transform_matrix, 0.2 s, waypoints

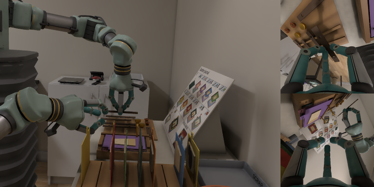R 407 -38 938, 73 64 -23, -9 42 90, 17, tips 0 -17 146, 14 9 147, -14 8 147. L 480 207 898, 2 24 -97, -7 -97 -25, 12, tips 0 17 146, 7 -11 143, -6 -11 143. Base. Camera 414 -905 1168, 12 98 -18, 99 -11 6
right matrix: -0.676 -0.088 0.731 0.407 0.640 0.422 0.642 -0.038 -0.365 0.902 -0.229 0.938; gripper: 0.017; thumb: 0.000 -0.017 0.146; index: 0.014 0.009 0.147; middle: -0.014 0.008 0.147
left matrix: 0.997 -0.074 0.020 0.480 -0.077 -0.966 0.245 0.207 0.001 -0.246 -0.969 0.898; gripper: 0.012; thumb: 0.000 0.017 0.146; index: 0.007 -0.011 0.143; middle: -0.006 -0.011 0.143
base: 0.000 0.000 0.000

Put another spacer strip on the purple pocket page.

right matrix: -0.712 -0.242 0.660 0.435 0.498 0.488 0.717 -0.049 -0.495 0.839 -0.227 0.989; gripper: 0.018; thumb: 0.000 -0.017 0.147; index: 0.014 0.009 0.146
left matrix: 0.997 -0.076 0.013 0.482 -0.076 -0.962 0.263 0.191 -0.008 -0.263 -0.965 0.910; gripper: 0.000; thumb: 0.000 0.005 0.141; index: 0.004 -0.002 0.140; middle: -0.003 -0.002 0.139
